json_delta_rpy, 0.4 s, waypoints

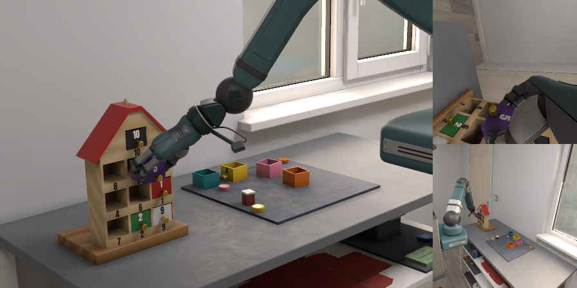R 469 510 197, 68 6 -73, -9 100 0, 47, tips 14 15 124, 21 77 125, 4 77 125. Base. Camera -755 1270 638, 77 -58 -26, -61 -79 -3

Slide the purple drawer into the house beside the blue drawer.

{"arm": {"position": {"x": 10.8, "y": 0.1, "z": 0.0}, "rotation": {"roll": -0.1, "pitch": 0.0, "yaw": -0.6}, "grip": 0.33, "thumb": {"thumb_x": 0.2, "thumb_y": 14.0, "thumb_z": -1.9}, "index": {"index_x": -0.5, "index_y": -8.0, "index_z": -1.1}, "middle": {"middle_x": 0.2, "middle_y": -6.2, "middle_z": -1.8}}}
